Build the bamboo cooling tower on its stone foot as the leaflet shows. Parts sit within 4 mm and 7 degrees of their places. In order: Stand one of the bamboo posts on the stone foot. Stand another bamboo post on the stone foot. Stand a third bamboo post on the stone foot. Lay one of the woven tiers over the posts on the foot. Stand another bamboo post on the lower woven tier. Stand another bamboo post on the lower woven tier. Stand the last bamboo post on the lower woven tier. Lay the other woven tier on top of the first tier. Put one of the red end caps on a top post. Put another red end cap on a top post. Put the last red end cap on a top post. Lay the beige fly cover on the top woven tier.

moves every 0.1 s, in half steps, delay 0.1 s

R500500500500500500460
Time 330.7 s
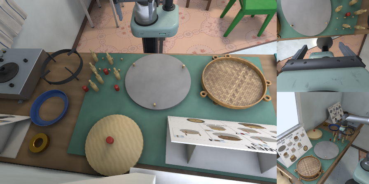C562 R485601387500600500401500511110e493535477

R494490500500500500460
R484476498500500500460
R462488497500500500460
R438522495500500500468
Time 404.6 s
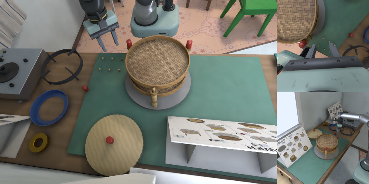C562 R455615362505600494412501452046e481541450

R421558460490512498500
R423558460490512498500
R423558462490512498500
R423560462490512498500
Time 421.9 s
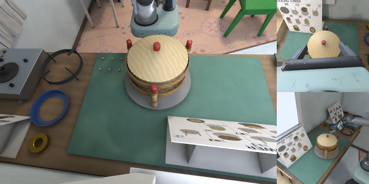C562 R504578362506572430400500491110e496536494

done
